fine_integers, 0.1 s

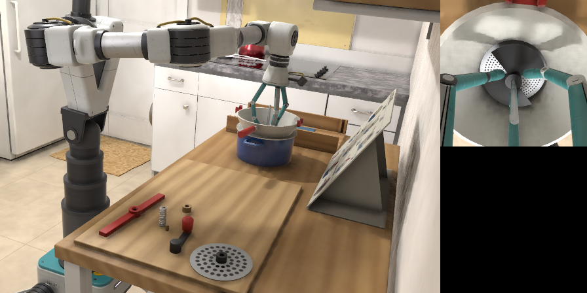R 572 167 100, -4 -1 -100, -54 -84 3, 33, tips 0 -23 199, 20 12 200, -20 12 199. Base. Camera 861 -1174 531, -29 89 -35, 94 34 8
57205,16716,9957,29933,-8729,-558,3334,0,-2270,19937,2023,1174,19952,-1992,1171,19932,0,0,0

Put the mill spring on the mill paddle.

57204,16694,11460,29933,-8729,-559,3475,0,-2291,19957,1991,1183,19931,-2077,1162,19934,-1,5,0
